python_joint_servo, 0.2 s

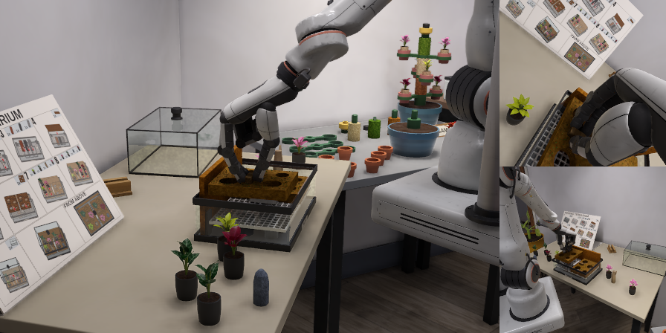R joints -60 -6 136 -53 27 58, 329 382 139, 0 -2 -100, 83 55 -1, 8, tips 21 51 176, 33 80 178, 8 80 178, -14 61 80, -31 59 72. Torso joints 473. Base. Camera -567 1185 526, 71 -64 -30, -67 -74 0
arm.servo_j([-1.052, -0.101, 2.381, -0.924, 0.466, 1.021])
arm.gripper.move(0.008)
arm.move_thumb(0.021, 0.051, 0.176)
arm.move_index(0.033, 0.080, 0.178)
arm.move_middle(0.008, 0.080, 0.178)
arm.move_ring(-0.014, 0.061, 0.080)
arm.move_little(-0.031, 0.059, 0.072)
torso.move(0.473)
base.move(0.000, 0.000, 0.000)

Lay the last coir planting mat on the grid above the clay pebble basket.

arm.servo_j([-1.051, -0.092, 2.386, -0.946, 0.454, 1.051])
arm.gripper.move(0.000)
arm.move_thumb(0.022, 0.076, 0.167)
arm.move_index(0.031, 0.069, 0.173)
arm.move_middle(0.008, 0.068, 0.173)
arm.move_ring(-0.014, 0.062, 0.079)
arm.move_little(-0.030, 0.059, 0.073)
